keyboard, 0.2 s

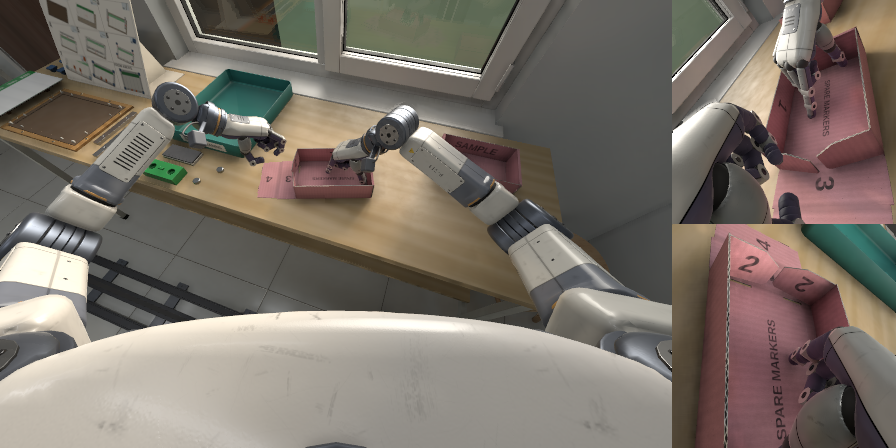R 26 507 449, -1 100 1, -89 -1 46, 73, tips 14 -14 122, 14 103 124, 6 44 74, -10 40 66, -22 39 60. L -171 437 450, 22 97 -1, -89 20 -41, 15, tips 17 -25 106, 17 -67 107, 6 -43 74, -10 -41 66, -21 -39 59. Base. Head 0 60. Camera 518, 0 87 50, 100 0 0

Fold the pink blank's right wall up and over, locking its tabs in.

R> x2 L> a8 f6 s1 i1 e4 z2 thumb 0 -1 0 little 0 0 1
